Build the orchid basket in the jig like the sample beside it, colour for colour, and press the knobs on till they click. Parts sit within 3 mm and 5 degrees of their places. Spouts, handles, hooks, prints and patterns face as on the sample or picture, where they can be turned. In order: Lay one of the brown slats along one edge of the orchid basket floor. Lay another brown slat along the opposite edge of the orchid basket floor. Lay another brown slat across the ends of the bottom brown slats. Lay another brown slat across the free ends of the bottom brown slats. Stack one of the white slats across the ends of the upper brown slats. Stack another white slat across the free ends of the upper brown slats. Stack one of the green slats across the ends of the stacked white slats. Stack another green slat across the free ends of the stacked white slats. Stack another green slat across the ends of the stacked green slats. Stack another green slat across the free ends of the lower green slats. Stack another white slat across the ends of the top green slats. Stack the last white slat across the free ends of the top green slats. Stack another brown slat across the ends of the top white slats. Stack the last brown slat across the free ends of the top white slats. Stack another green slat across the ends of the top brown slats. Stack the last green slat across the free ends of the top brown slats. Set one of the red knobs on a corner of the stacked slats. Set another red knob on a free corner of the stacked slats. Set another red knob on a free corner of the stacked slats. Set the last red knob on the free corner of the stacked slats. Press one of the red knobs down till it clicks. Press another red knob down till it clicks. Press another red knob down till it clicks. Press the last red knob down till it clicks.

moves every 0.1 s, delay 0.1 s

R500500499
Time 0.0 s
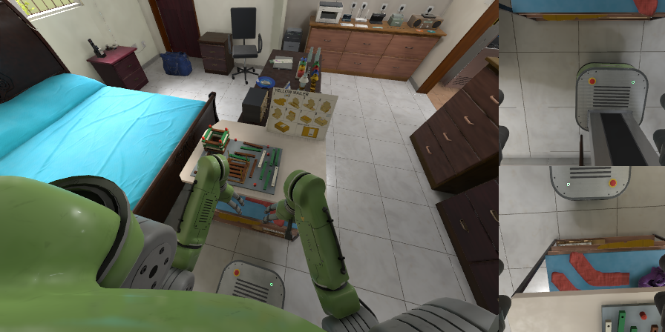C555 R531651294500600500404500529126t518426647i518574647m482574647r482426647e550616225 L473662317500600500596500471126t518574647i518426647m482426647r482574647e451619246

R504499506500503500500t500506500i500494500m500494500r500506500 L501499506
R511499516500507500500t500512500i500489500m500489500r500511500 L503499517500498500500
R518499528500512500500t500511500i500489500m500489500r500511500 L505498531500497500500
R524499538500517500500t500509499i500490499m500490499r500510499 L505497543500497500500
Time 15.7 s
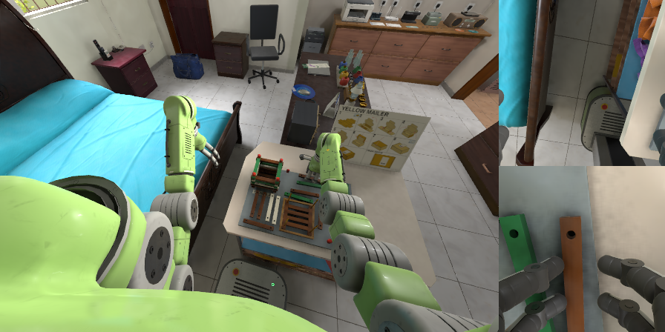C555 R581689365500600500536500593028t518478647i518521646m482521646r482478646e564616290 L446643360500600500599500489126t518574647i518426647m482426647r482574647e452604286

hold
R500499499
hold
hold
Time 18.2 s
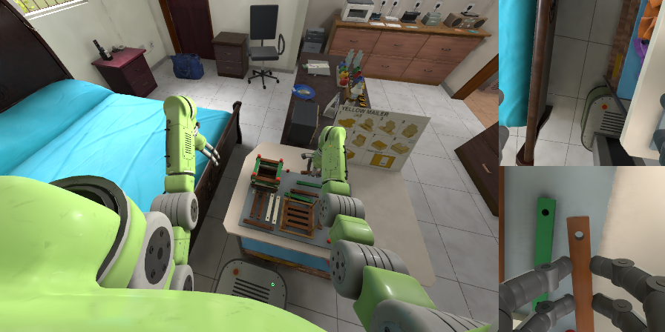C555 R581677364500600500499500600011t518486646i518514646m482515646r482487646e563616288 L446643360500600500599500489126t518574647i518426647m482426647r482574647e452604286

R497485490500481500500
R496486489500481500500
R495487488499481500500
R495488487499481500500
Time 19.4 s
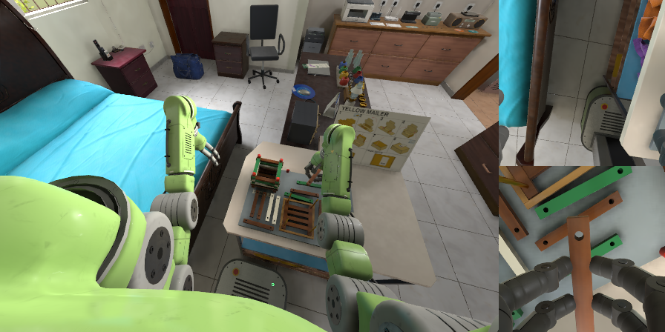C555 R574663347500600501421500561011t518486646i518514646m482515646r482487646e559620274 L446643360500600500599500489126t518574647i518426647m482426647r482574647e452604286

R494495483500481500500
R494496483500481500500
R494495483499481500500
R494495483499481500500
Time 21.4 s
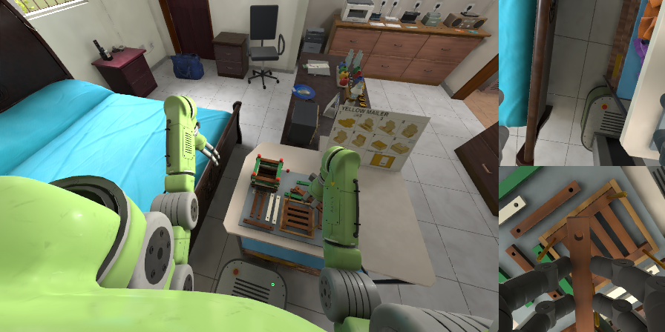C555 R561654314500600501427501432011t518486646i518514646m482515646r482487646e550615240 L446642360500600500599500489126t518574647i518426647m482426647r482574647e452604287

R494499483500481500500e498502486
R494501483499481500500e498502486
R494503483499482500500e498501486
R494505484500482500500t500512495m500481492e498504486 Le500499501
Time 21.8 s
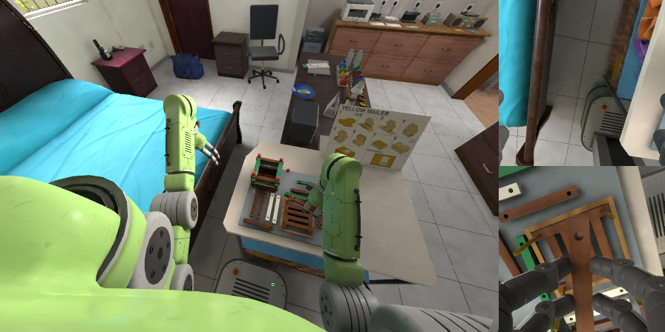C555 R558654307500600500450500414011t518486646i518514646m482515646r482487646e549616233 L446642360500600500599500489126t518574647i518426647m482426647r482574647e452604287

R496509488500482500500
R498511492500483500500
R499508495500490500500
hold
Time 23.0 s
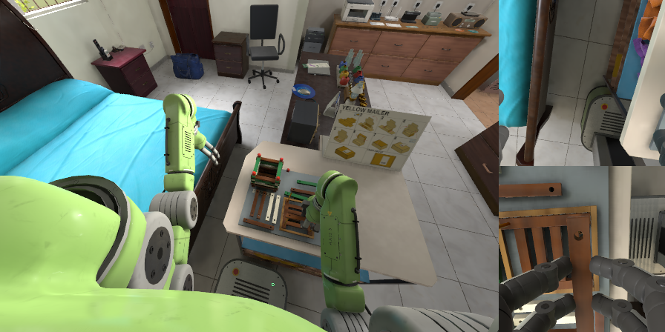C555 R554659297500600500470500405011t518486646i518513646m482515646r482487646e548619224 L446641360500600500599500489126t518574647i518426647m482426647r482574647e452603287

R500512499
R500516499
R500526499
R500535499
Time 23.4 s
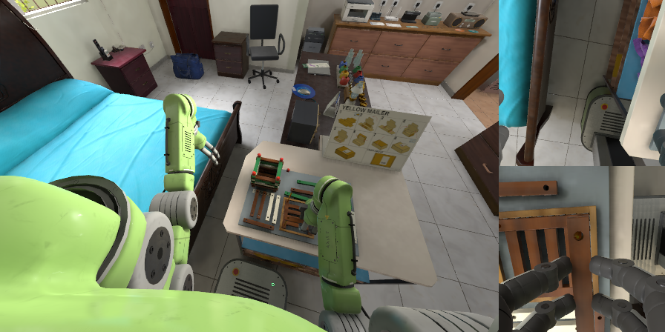C555 R554667297500600500470499404011t518486646i518513646m482515646r482487646e548624223 L446642360500600500599500489126t518574647i518426647m482426647r482574647e452603287

R500539499
R500538499
R500530499
R500520499
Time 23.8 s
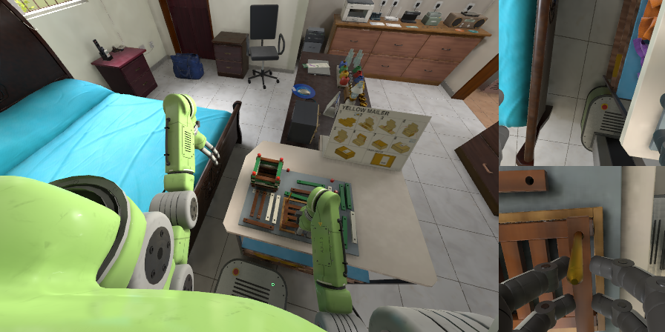C555 R554685297500600499470499405011t518486646i518513646m482515646r482487646e548631221 L446641360500600500599500489126t518574647i518426647m482426647r482574647e452603287

R500509499
R500502499
hold
hold
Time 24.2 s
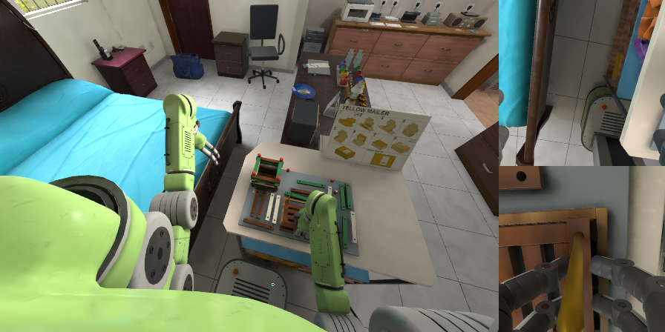C555 R554686297500600500470500405012t518486646i518514646m482515646r482487646e548632221 L446642360500600500599500489126t518574647i518426647m482426647r482574647e452603287

R500501498t500506498i500490496m500490496r500509497
Rt501500500i500499500m500499500r500501500
Rt500499500i500501500m500501500r500499500
Rt500498500i500501500m500501500r500499500
Rt500498500i500502500m500502500r500498500
R501500499t500497500i500502500m500503500r500498500
R501496499t500494500i500505500m500505500r500493500
R500491499t500493500i500505500r500492500
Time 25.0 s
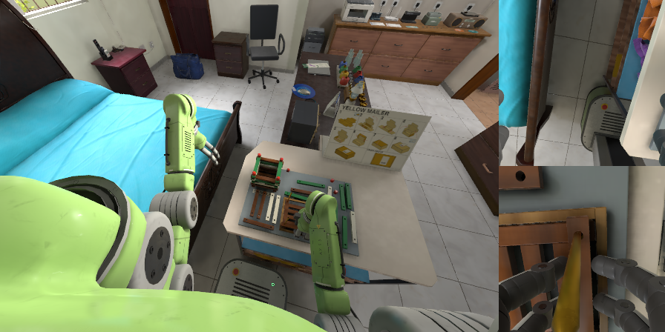C555 R554686297500600500470500405018t519483646i518517646m482519646r482484646e548632221 L446642360500600500599500489126t518574647i518426647m482426647r482574647e452603287

R500482500t500496500r500495500
R501472501t500499500
R503461506
R506453514
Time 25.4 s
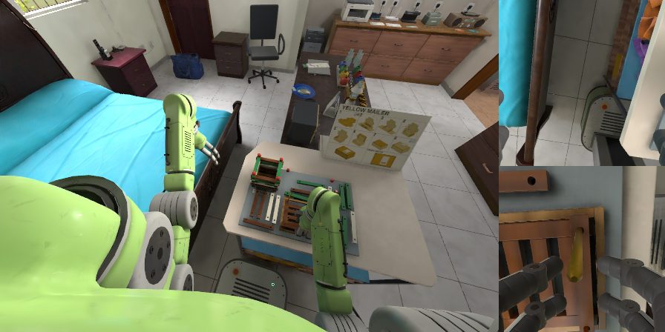C555 R554676298500600500470500405028t519477646i518521646m482522646r482478646e548627223 L446641360500600500599500489126t518574647i518426647m482426647r482574647e452603287

R511456525
R515463535i500501500
R518473543500499500500e507478547
R520484547500498500500e509483549
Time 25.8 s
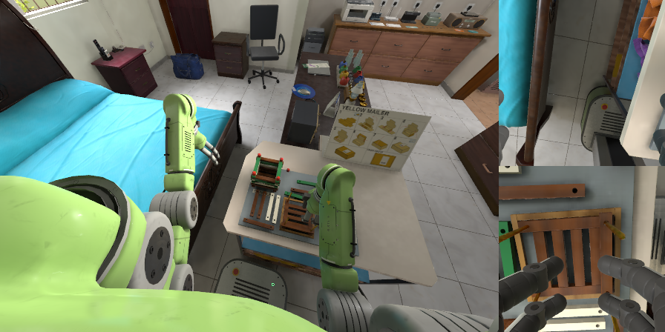C555 R561658313499600499471499404028t519478646i518522646m482522646r482478646e551618241 L446642360500600500599500489126t518574647i518426647m482426647r482574647e452603287

R521495549e510490548
R521504549501498499500
R519517544
R517530538502498500500
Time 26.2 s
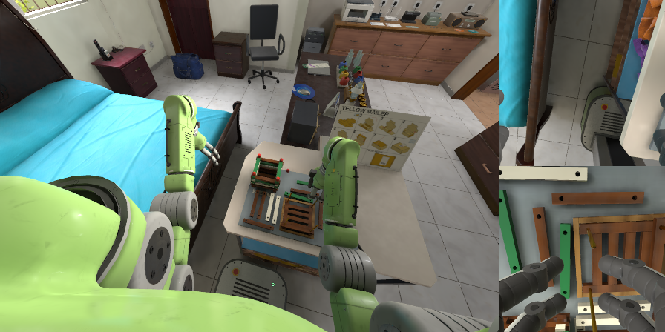C555 R569658332500600498473498404029t519478646i518522646m482522646r482478646e555615261 L446642360500600500599500489126t518574647i518426647m482426647r482574647e452604286

R512542527
R507547516502499500500
R503541507502499499500
R501530502
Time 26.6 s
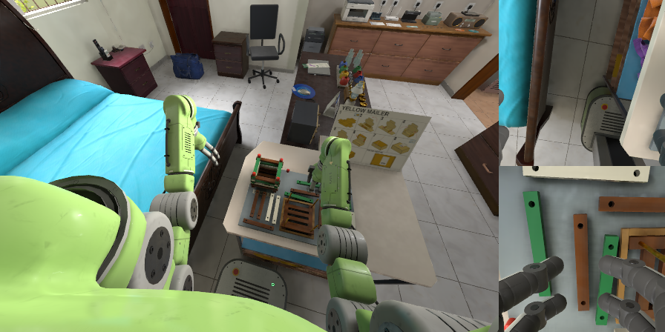C555 R573676342499600498475498403029t519478646i518522646m482522646r482478646e557622268 L446642360500600500599500489126t518574647i518426647m482426647r482574647e452604286

R500517499
hold
hold
hold
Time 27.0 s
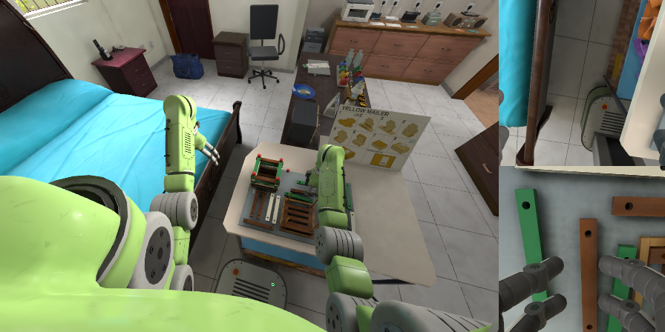C555 R574682343500600500476500403029t519478646i518522646m482522646r482478646e557624267 L446642360500600500599500489126t518574647i518426647m482426647r482574647e452604286

R497507500
R494514500500501500500
R496513500
R499508500
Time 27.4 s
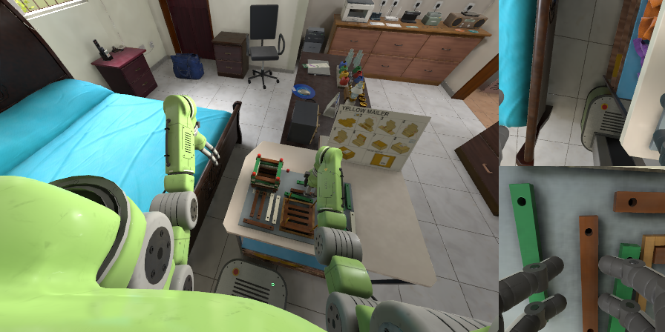C555 R572686343500600500475500403029t519478646i518522646m482522646r482478646e557625267 L446642360500600500599500489126t518574647i518426647m482426647r482574647e452604286

R501504503
R501500506
R501500502
R500501496m500500501
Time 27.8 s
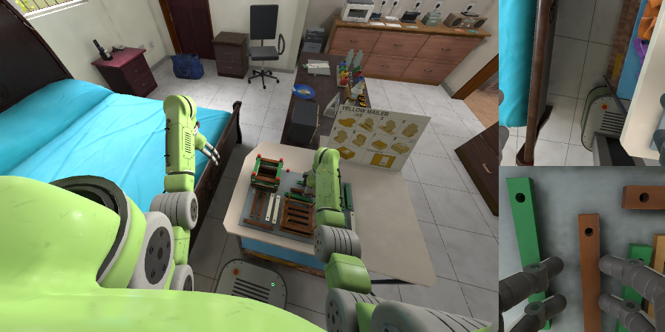C555 R572688345500600500475500403029t519478646i518522646m482522646r482478646e557625269 L446642360500600500599500489126t518574647i518426647m482426647r482574647e452604286

R499503495
R499505497
R500504498
hold
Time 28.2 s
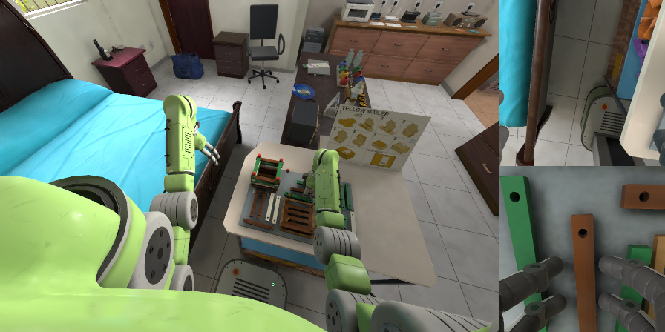C555 R572689344500600500475500403029t519478646i518522646m482522647r482478646e557626268 L446642360500600500599500489126t518574647i518426647m482426647r482574647e452604287

hold
R500501500t500502501i500498501m500497500r500502501
Rt500507501i500496501m500495500r500507501
R499501499t500505500i500495500r500504500
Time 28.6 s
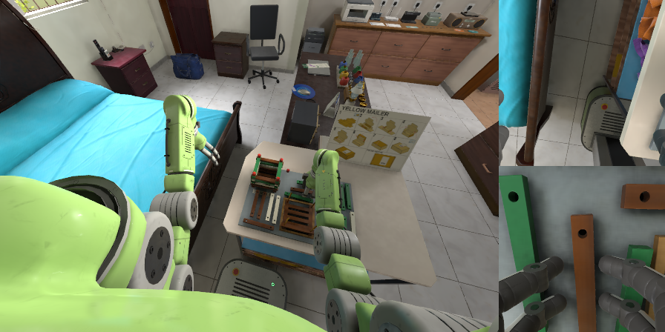C555 R572689344500600500475500403027t519479647i518522647m482523647r482479647e557625268 L446642360500600500599500489126t518574647i518426647m482426647r482574647e452604287

Rt500506500i500494500m500494500r500506500
Ri500493500m500494500r500506500
R500501499t500503500r500505500
R500501500t500502499i500496498m500498499r500502499
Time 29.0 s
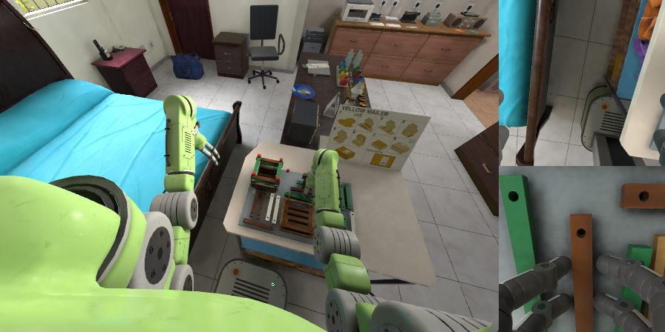C555 R572689344500600500475500403018t519486647i518520648m482516647r482485647e557625269 L446642360500600500599500489126t518574647i518426647m482426647r482574647e452604287

R500499500t500507497i500489496m500491496r500509496
R500491500t500510495i500484493m500485493r500515493
R500480498i500486495
R498468495t500510496i500486495m500485494r500515494
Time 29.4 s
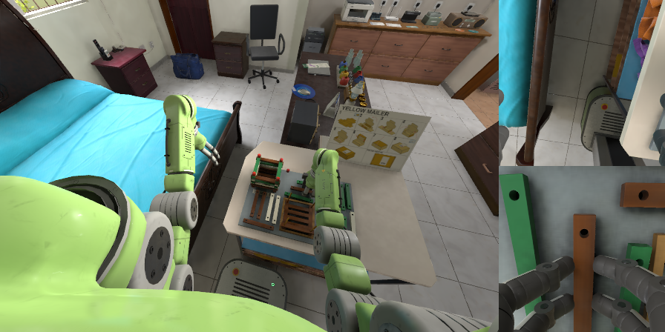C555 R572686344500600500475500403012t519488646i518516646m482515646r482486646e557624267 L446642360500600500599500489126t518574647i518426647m482426647r482574647e452603286

R496461491500501501500t500511496i500483494m500482493r500517493
R493459486t500512495i500482493m500481492r500519492
R490461481r500518492
R487466476t500511495i500484493m500483493r500517493
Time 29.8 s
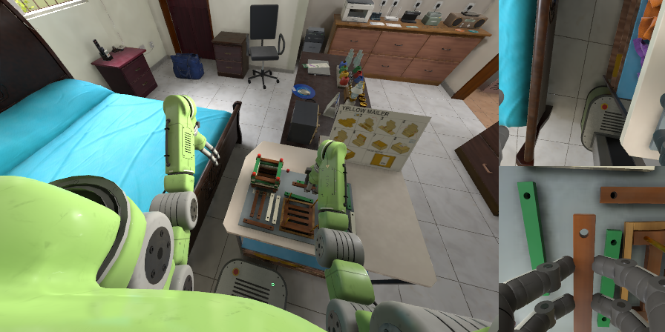C555 R569668339500600501474500403012t519488646i518516646m482514646r482487646e555620263 L446642360500600500599500489126t518574647i518426647m482426647r482574647e452603286

R485472473t500510496i500485494m500484494r500516494
R487481476m500485494r500515494
R490488481499501500500i500486494
R495494490t500509496i500487495m500486494r500514494
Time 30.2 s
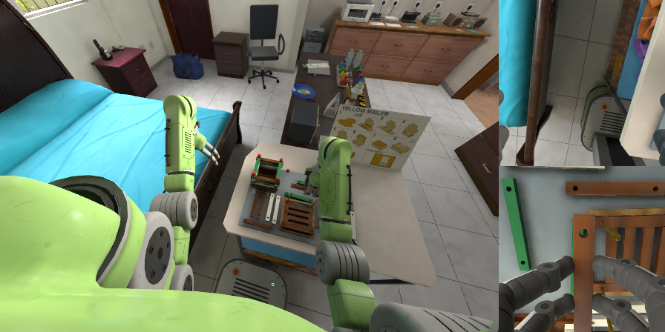C555 R564660330500600501474501403012t519488646i518516646m482515646r482487646e553618255 L446642360500600500599500489126t518574647i518426647m482426647r482574647e452603287

hold
Rr500513494
Rm500487495
R500500497500499500500r500513495
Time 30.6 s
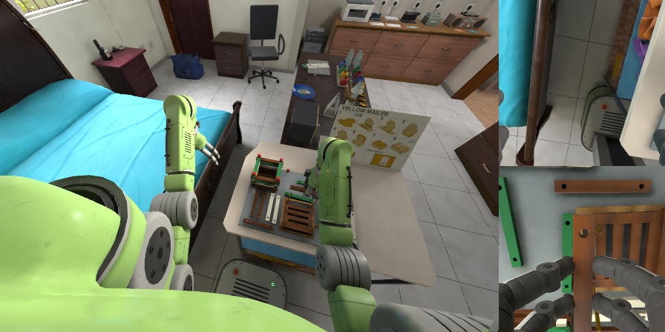C555 R563659328500600500473500404012t519488646i518516646m482514646r482487646e553618255 L446642360500600500599500489126t518574647i518426647m482426647r482574647e452604287

R498500493500498500500
R496500490500496500500
R496503490
R497505493
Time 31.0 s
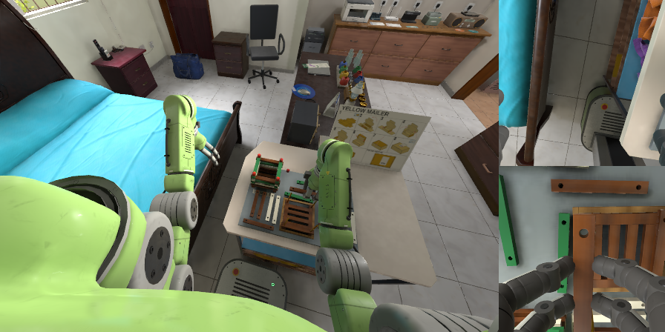C555 R562660326500600500477500403012t519488646i518516646m482514646r482486646e552618252 L446642360500600500599500489126t518574647i518426647m482426647r482574647e452604287

R498506496
R500509498
R500514499
R500519499
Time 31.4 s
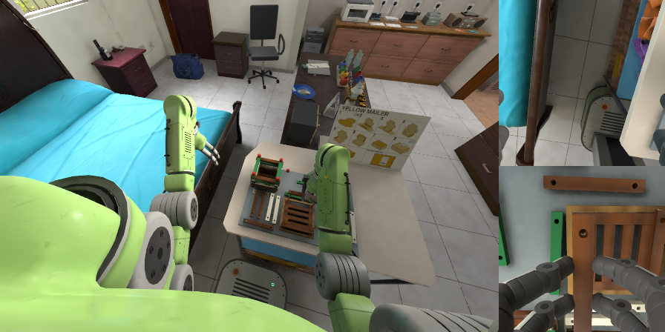C555 R561664325500600500477499403012t519488646i518516646m482514646r482486646e552621251 L446642360500600500599500489126t518574647i518426647m482426647r482574647e452604287

R500527499
R500535499
R500537499
R501534499
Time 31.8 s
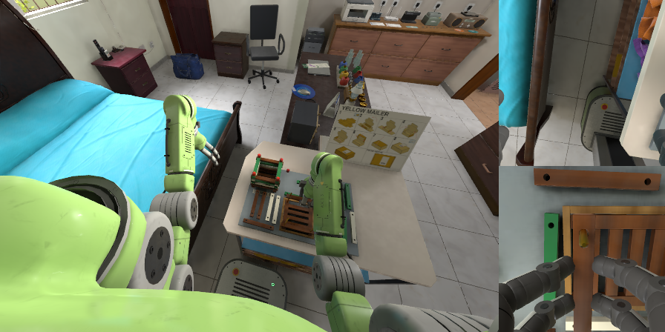C555 R561676325500600499477499403012t519488646i518516646m482514646r482486646e552628250 L446642360500600500599500489126t518574647i518426647m482426647r482574647e452604287

R501527498
R500517499
R500507499
hold
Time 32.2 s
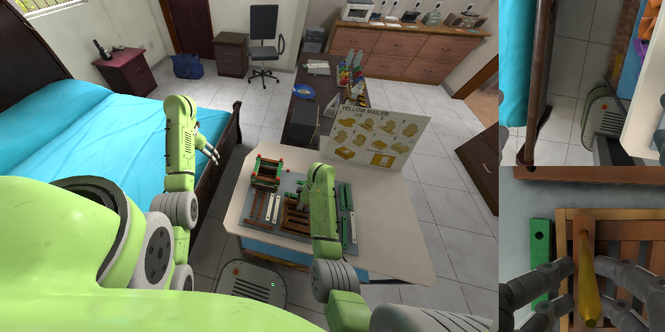C555 R561687325500600500477499403012t519488646i518516646m482514646r482486646e552631249 L446642360500600500599500489126t518574647i518426647m482426647r482574647e452604287

R500501499m500486494r500514494
R500501499
Rt500507497i500490497m500489496r500511496
Rt500503499i500497499m500496499r500504499
R500502499t500499500i500501500m500501500r500499500
Rt500499500i500501500m500501500r500499500
Rt500498500i500502500m500502500r500498500
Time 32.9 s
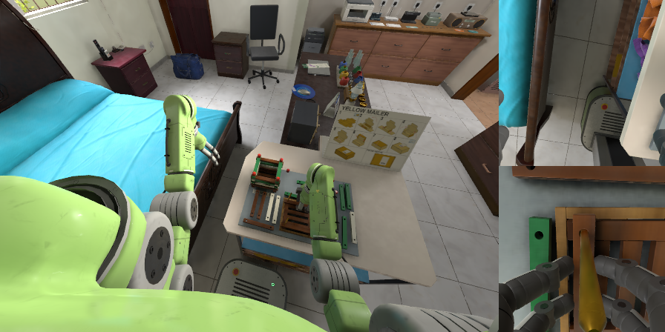C555 R561687325500600500477500403015t519486646i518517646m482516646r482485646e552631249 L446642360500600500599500489126t518574647i518426647m482426647r482574647e452604287

R501501498t500498500i500503500m500503500r500498500
R501500498t500493500i500507501m500507501r500494500
R500496499i500508501m500508501
R500492499i500508501m500508501
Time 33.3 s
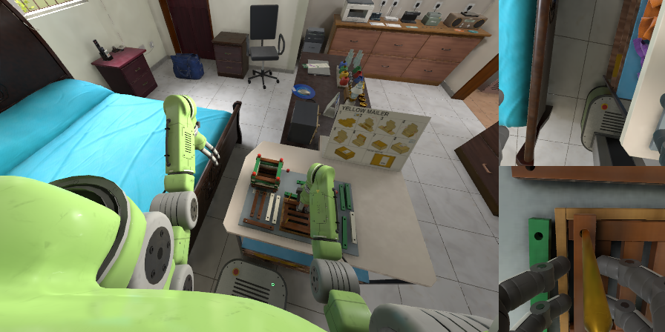C555 R561686325500600500477500403028t519479646i518523646m482522646r482480646e552631249 L446642360500600500599500489126t518574647i518426647m482426647r482574647e452604287

R500483499501503500500t500498500i500503500m500503500r500498500
R499475498500507500500i500498500m500499500
R498470499500512500500
R496468499500517500500
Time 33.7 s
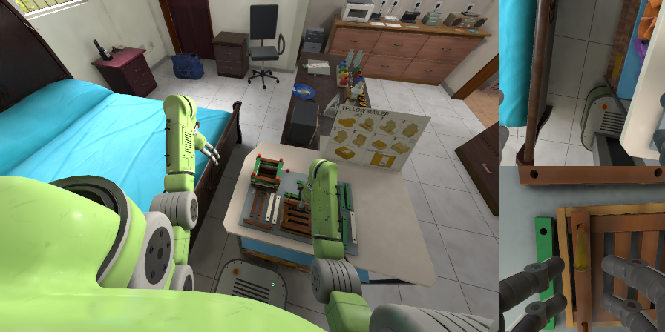C555 R561675325500600500464500407029t519478646i518523646m482522646r482478647e551628249 L446642360500600500599500489126t518574647i518426647m482426647r482574647e452604287

R492468499500519500500
R488470499500519500500
R484473498499519500500
R479476497499519500500
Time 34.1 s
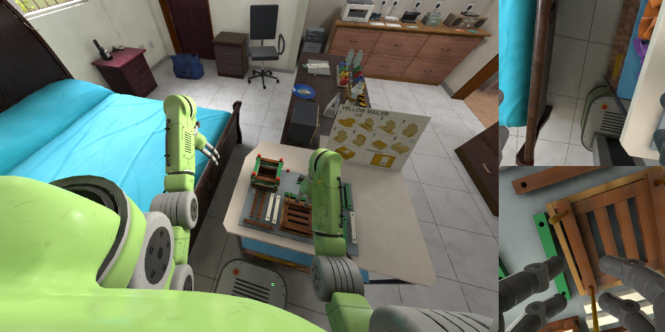C555 R555662324500600500438500421028t519478646i518522646m482522646r482478647e550623250 L446642360500600500599500489126t518574647i518426647m482426647r482574647e452604287

R474481497500519501500
R471486498500519501500
R470492498500519500500
R469496497500519500500
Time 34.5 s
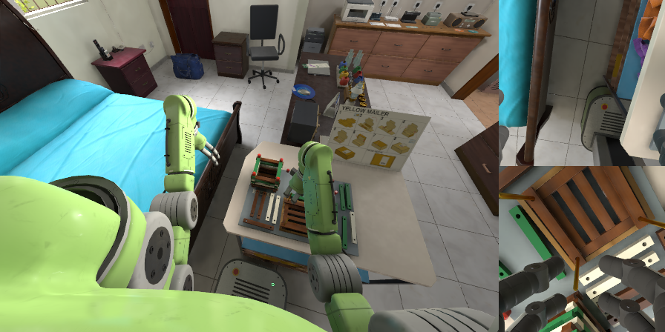C555 R542657324500600501418501442028t519478646i518522646m482522646r482478647e547621251 L446642360500600500599500489126t518574647i518426647m482426647r482574647e452604287

R468500497500519501500
R468503497499519501500
R469506497500519500500
R470509497500519500500
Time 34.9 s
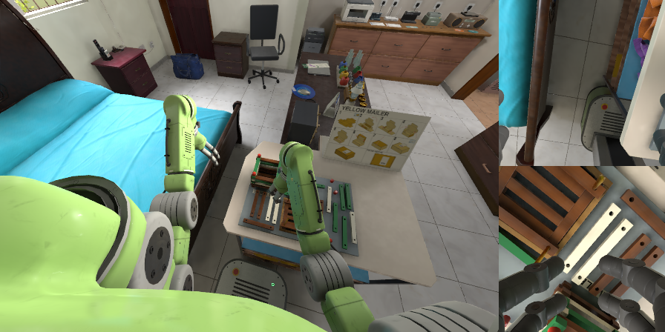C555 R529659323501600500406501465028t519478646i518522646m482522646r482478647e544624253 L446642360500600500599500489126t518574647i518426647m482426647r482574647e452604287

R471513497500519501500
R473517497500519501500
R478521498500519501500
R482524498500519501500
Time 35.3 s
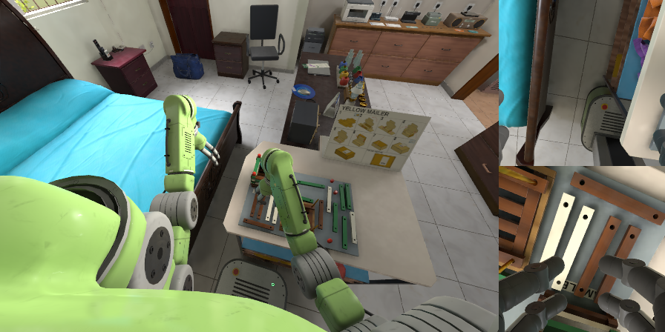C555 R518666323500600500400500494028t519478646i518522646m482522646r482478647e540631254 L446642360500600500599500489126t518574647i518426647m482426647r482574647e452604287

R486527498501519501500
R490529498501518500500
R495528498500517500500
R498524498500515501500
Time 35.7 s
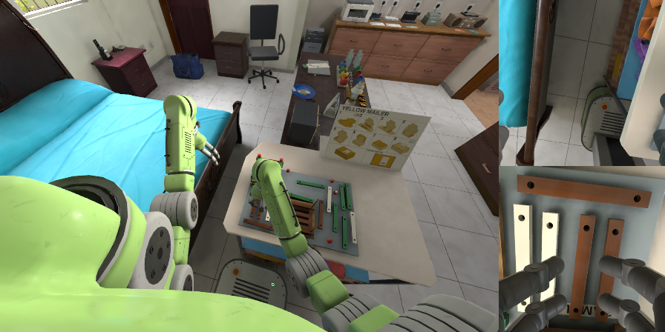C555 R512680323500600500403500524028t519478646i518522646m482522646r482478647e539639254 L446642360500600500599500489126t518574647i518426647m482426647r482574647e452604286

R500514498501509501500
Re503469492
R501500499500500500500
hold
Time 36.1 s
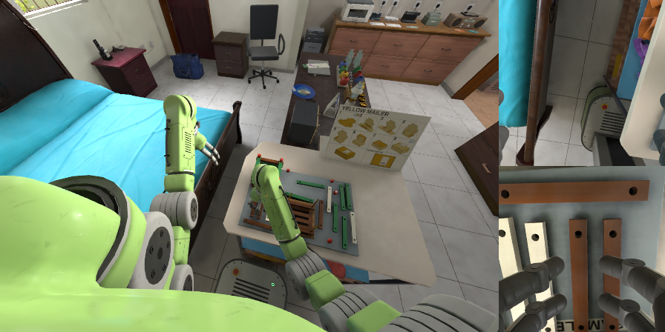C555 R512682323500600500404500529028t519478646i518522646m482522646r482478647e539641253 L446642360500600500599500489126t518574647i518426647m482426647r482574647e452604287

hold
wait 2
R501499498
hold
R501499499
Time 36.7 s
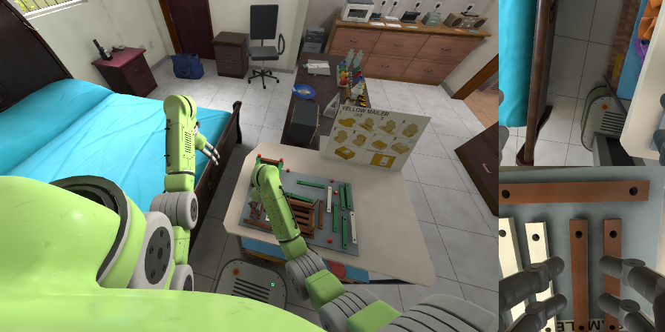C555 R512682322500600500404500528028t519478646i518522646m482522646r482478647e539641253 L446642360500600500599500489126t518574647i518426647m482426647r482574647e452604287

hold
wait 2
R502506501
R504513503
R503513502
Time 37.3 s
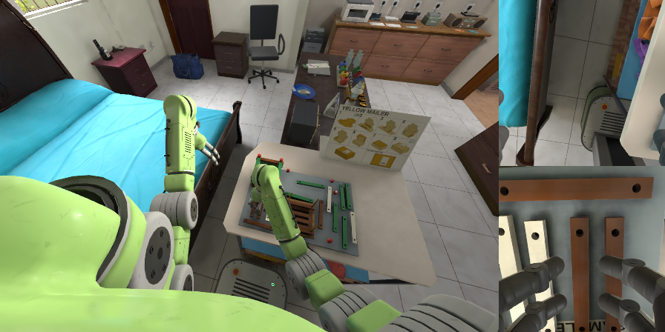C555 R513685323500600500404500528028t519478646i518522646m482522646r482478647e539641253 L446642360500600500599500489126t518574647i518426647m482426647r482574647e452604287

R500508501
R496503501
R493501501
R497501499i500502501
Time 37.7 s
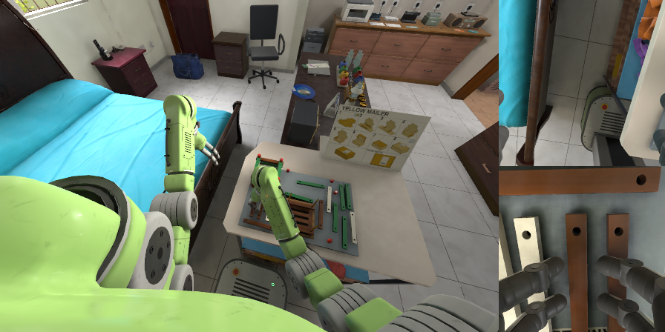C555 R512687325500600500404500528026t519478646i518520646m482521646r482478647e539641254 L446642360500600500599500489126t518574647i518426647m482426647r482574647e452604287

R503502497m500502501
R504505497i500503501
R502507498i500503501
Ri500504501
